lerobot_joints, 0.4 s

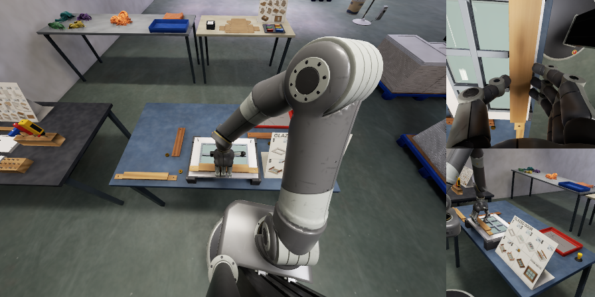R joints -9 26 31 133 -38 32 -133, 365 237 935, 0 0 -100, -99 -16 0, 38, tips 0 -32 175, 30 30 178, 0 30 178, -30 30 178. Torso joints 824. Base. Head 11 57. Camera 8 170 1680, 53 11 -84, 19 -98 0
{"j1.pos": -9.4, "j2.pos": 25.8, "j3.pos": 31.2, "j4.pos": 132.8, "j5.pos": -37.6, "j6.pos": 32.0, "j7.pos": -133.0, "grip.pos": 25, "thumb_x.pos": 0.0, "thumb_y.pos": -31.9, "thumb_z.pos": 175.0, "index_x.pos": 30.3, "index_y.pos": 29.9, "index_z.pos": 177.8, "middle_x.pos": 0.0, "middle_y.pos": 29.9, "middle_z.pos": 178.0, "ring_x.pos": -30.3, "ring_y.pos": 29.8, "ring_z.pos": 177.8, "t1.pos": 823.7, "forward.pos": 0.0, "left.pos": 0.0, "turn_left.pos": 0.0, "pan.pos": 11.1, "tilt.pos": 57.0}

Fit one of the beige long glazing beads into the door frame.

{"j1.pos": -10.6, "j2.pos": 27.0, "j3.pos": 29.9, "j4.pos": 132.8, "j5.pos": -38.7, "j6.pos": 30.7, "j7.pos": -131.3, "grip.pos": 15, "thumb_x.pos": 0.0, "thumb_y.pos": 0.1, "thumb_z.pos": 162.0, "index_x.pos": 30.3, "index_y.pos": 11.7, "index_z.pos": 172.7, "middle_x.pos": 0.0, "middle_y.pos": 11.6, "middle_z.pos": 172.9, "ring_x.pos": -30.3, "ring_y.pos": 11.5, "ring_z.pos": 172.6, "t1.pos": 823.7, "forward.pos": 0.0, "left.pos": 0.0, "turn_left.pos": 0.0, "pan.pos": 11.1, "tilt.pos": 57.1}
